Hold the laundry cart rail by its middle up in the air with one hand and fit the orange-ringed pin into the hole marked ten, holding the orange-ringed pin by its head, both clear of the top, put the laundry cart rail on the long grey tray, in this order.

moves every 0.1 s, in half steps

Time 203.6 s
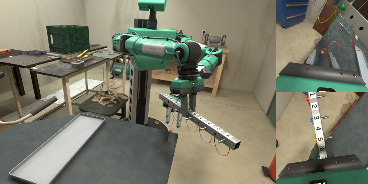C524 R548578383512597477412500452025e490532475 L540608409478551417406466504042e618552518

R499494506500498500500 L487514476494512481500
R499494506 L492510480494508486500
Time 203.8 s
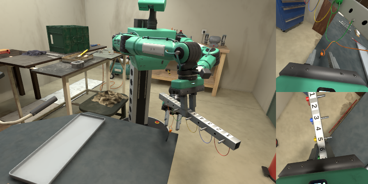C524 R548578383513597478413500451025e490532475 L539610406478551417404473509042e613551517

L495506488497504492500
L498502495499502497500e478496494
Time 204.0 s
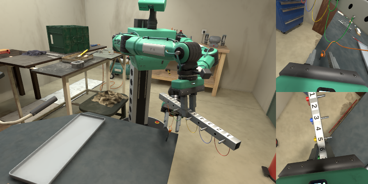C524 R548578383512597478413500451025e491532475 L538611404478551417404475510042e611552516

Le487496496
L501496503
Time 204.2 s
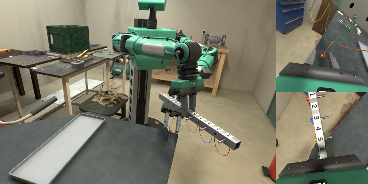C524 R548578383513597477413500451025e490532475 L538611404478550417404475511042e610551516

hold
L501498503500500500460
